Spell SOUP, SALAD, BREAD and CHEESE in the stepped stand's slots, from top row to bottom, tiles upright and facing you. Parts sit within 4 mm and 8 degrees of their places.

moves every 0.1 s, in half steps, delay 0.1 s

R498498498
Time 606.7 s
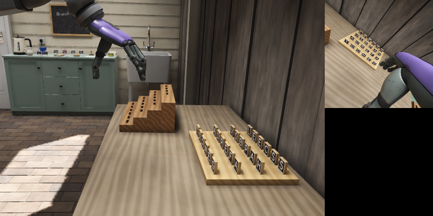C517 R473528414500600500600500504093t515490622i521603619m504605623r487605619l472601598e421483408

B503499500
B510496500
B520493500
B530490500
B539486500
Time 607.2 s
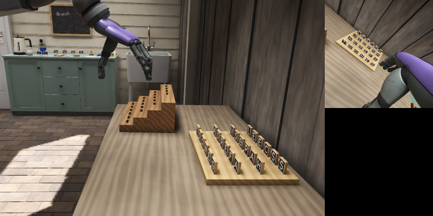C517 R481528411500600500600500504093t515490622i521603619m504605623r487605619l472601598e429483405

B547483500
B553482500
B557481500
B559479500
B559479500
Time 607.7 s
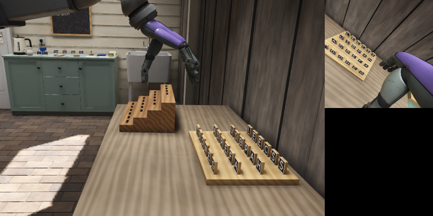C517 R511528402500600500600500504093t515490622i521603619m504605623r487605619l472601598e458483396

B558479500
B555481500
B550483500
B545485500
B536487499
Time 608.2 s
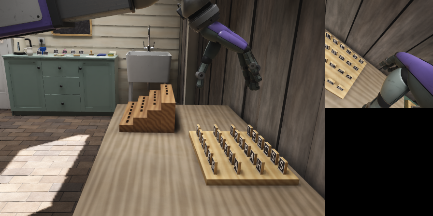C517 R540529393500600500600500504093t515490622i521603619m504605623r487605619l472601598e487483387

B527490499
B517494500
hold
hold
hold
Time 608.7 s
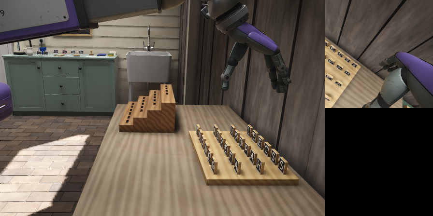C517 R548528391500600500600500504093t515490622i521603619m504605623r487605619l472601598e495483385

hold
hold
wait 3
Rr500499500
Ri501500500m501500500r500482503l500494503
Ri502500500m502500500r501452496l501474507
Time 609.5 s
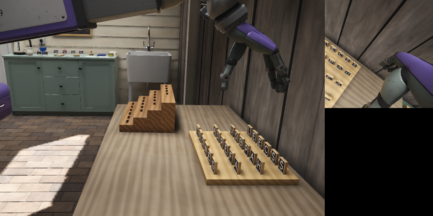C517 R548528391500600500600500504093t515490622i521603619m504605623r487604620l472601599e495483385

Ri502500500r502439475l507445495
Rr503450462l509442475
Rr503474464l507463469
Rr501491480
Rr501498493l503496489
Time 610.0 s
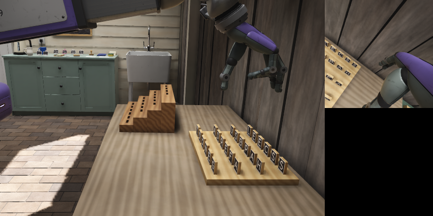C517 R548528391500600500600500504093t515490622i523603619m506605623r491533583l480535579e495483385

Rt500502500i500499501m500498500r500499497l502498494
R490498502500496502500t500505500i500496502m500495500
R478500508500490504500t500508500i500493502m500492500
R460500516500482506500t500510500i500491503m500490500l501500500
R446500522498476508500t500511500i500490502m500489500
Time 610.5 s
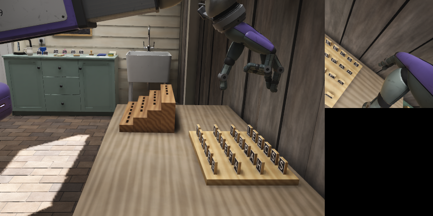C517 R545529392498600500600502509086t515497622i523598621m506599623r491531578l481533571e493482385

R440500524498474510500t500511500i500491502m501489500
R442500522500474510500t500511500i500491501m501489500
R456500516500480508500t500509500i500491500m500489500
R472500510500488504500t500506500i500490500m500489500
R486500504500494502500t500505500i500490500m500489500
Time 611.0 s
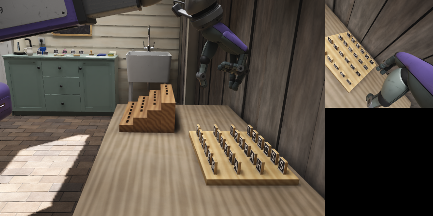C517 R531529398491600497595509530054t515513622i523582623m506581623r491531578l482532571e485482386

Rt500505500i500489500m500489500
Rt500506500i500489500m500495500
Rt500507500i500495500m500495500
Rt500507500i500495500m500496500
Rt500508500
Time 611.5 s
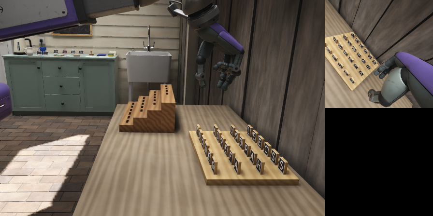C517 R530529398490599497594510531032t515522622i523568623m506568623r491531578l482532571e485482386

R498498498t500505500
R496496498t500501500m500499500
Rt500505498i500497499m500497499r500500498l501500499
R498498498t499502500i501500500m500500499r500500499l501500500
Ri500501500m500501500
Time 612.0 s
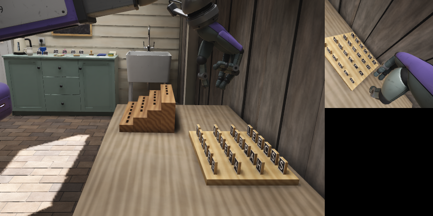C517 R529529398490599497594510531020t515529622i523564623m506564623r491531578l482532570e485482386

hold
R506502498
R518508502500502500500
R538520506500506496500
R558534510502508494500
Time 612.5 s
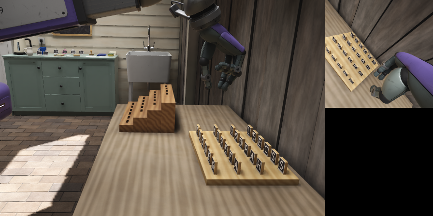C517 R533531399491600497595510530022t515529622i523565623m506566623r491531578l482532570e488484387

R574544514502510492500
R582548516502512490500
R584552518502512490500
R582554516502512490500
R582558516502512490500
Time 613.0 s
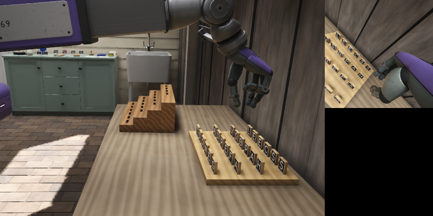C517 R554544403497600499598503521022t515529622i523566623m506566623r491531578l482532570e506496392

R580560516502512490500
R578566516502512490500
R572570514502510490500
R564572512500510490500
R552574510502512490500
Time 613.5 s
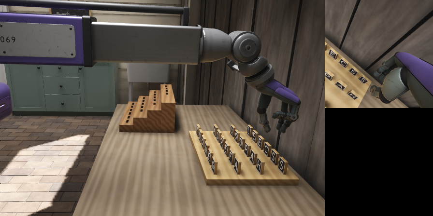C517 R575562407505600500599495510022t515529622i523566623m506566623r491531578l482532570e522514398

R534566506502510490500
R516548502500506494500
R504528502500504496500
hold
hold
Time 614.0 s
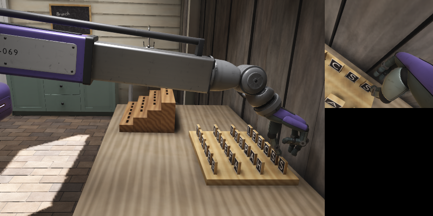C517 R582576409510599500599490504022t515529622i523566623m506566623r491531578l482532570e525525401

hold
R496514498
R496530498
R498528498
R498518498
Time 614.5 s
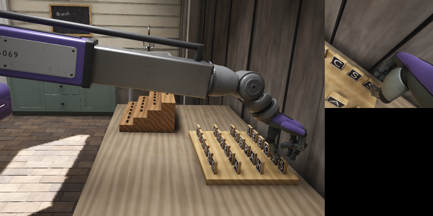C517 R582581409510599500599490504022t515529622i523566623m506566623r491531578l482532570e525530400

R498510498
hold
hold
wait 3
R498496500
hold
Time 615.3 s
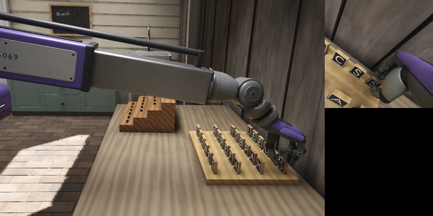C517 R582582409510599500599490504022t515529622i523566623m506566623r491531578l482532570e525531401

hold
hold
Rt501509500i498497500m498497501
hold
Rt501509499i499497499m498496500
Ri500496499m499496500
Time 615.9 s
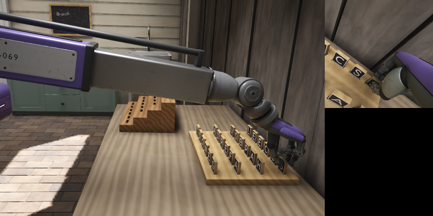C517 R582582409510599500599490504010t516537622i522562623m504563624r491531578l482532570e525531401

Rt500502500
Rt500501500i500497499m500496500
Rt500503500i499497500m500496500
Rt500505499i499497500m500496500
Rt500507498m500495499
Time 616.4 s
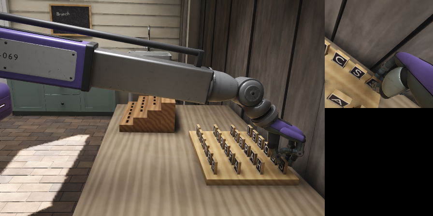C517 R582582409510599500599490504005t516539623i521559622m504559624r491531578l482532570e525531401

Rt500508497i500496499m500493497
R498498498t500507498i500495499m500492497
Rt499506497i500495499
R498494498
R498482498
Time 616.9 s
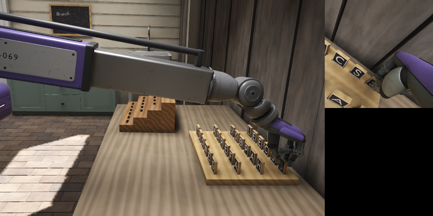C517 R582582409510599500599490504004t515537623i521557622m503556624r491531578l482532570e525531401

R496464500
R490438510
R484420526
R472428552
R460444574
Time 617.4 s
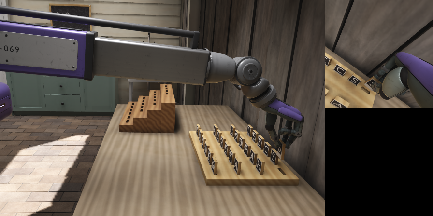C517 R579567415510599500599490504004t515537622i521557622m503555624r491531578l482532570e521518406

R452462586
R450474590500500498500
R448480594500500496500
R448484592498498496500
R448486592498498496500
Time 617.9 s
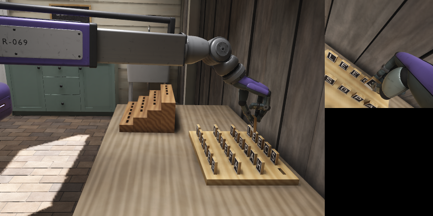C517 R566560440513599499599487504004t515537622i521557622m503555624r491531578l482532570e508512427

R448486592498500496500
R448486592498500494500
R448486592498500494500
R448488592498500494500
R448488594498500494500
